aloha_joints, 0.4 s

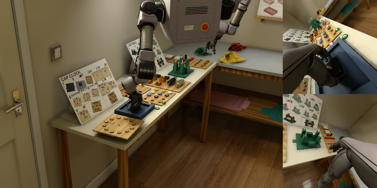R joints -64 129 104 -23 -22 152, 487 -386 240, 0 0 -100, 100 0 0, 96, tips 15 -12 123, 26 105 124, 5 106 125, -16 106 122, -40 102 103. L joints -53 13 118 37 -33 -60, 141 270 33, 12 12 -99, -72 70 0, 63, tips 15 -8 124, 24 -86 125, 5 -86 125, -11 -40 66, -27 -38 59. Torso joints 696. Base. Camera -1766 736 1037, 88 -23 -42, -25 -97 0
[-0.919, 0.232, 2.067, 0.653, -0.574, -1.052, 0.65, 0.015, -0.008, 0.124, 0.024, -0.086, 0.125, 0.005, -0.086, 0.125, -0.011, -0.040, 0.066, -0.027, -0.038, 0.059, -1.121, 2.257, 1.807, -0.407, -0.390, 2.646, 1.00, 0.015, -0.012, 0.123, 0.026, 0.105, 0.124, 0.005, 0.106, 0.125, -0.016, 0.106, 0.122, -0.040, 0.102, 0.103, 0.696, 0.000, 0.000, 0.000]

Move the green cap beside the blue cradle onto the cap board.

[-0.959, 0.289, 2.249, 0.559, -0.690, -0.857, 0.66, 0.015, -0.008, 0.124, 0.024, -0.086, 0.125, 0.005, -0.086, 0.125, -0.012, -0.040, 0.066, -0.027, -0.038, 0.059, -1.121, 2.257, 1.806, -0.408, -0.390, 2.647, 1.00, 0.015, -0.012, 0.123, 0.026, 0.105, 0.124, 0.005, 0.106, 0.125, -0.016, 0.106, 0.122, -0.040, 0.102, 0.103, 0.696, 0.000, 0.000, 0.000]
